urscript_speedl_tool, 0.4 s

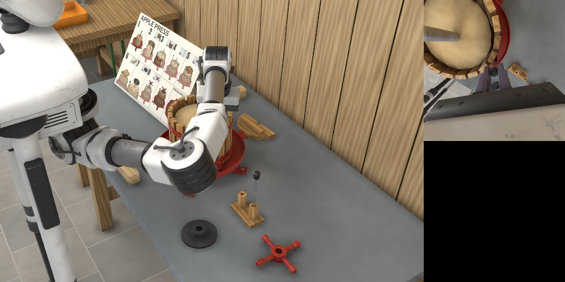R 23 821 1142, 3 99 14, 99 -2 -14, 17. Base. Camera 1048, 0 61 79, 100 0 0

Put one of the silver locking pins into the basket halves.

speedl(in_tool([0.000, 0.000, 0.000, 0.00, 0.00, 0.00]), a=5)
rq_move(186)
set_base([0.000, 0.000, 0.000])
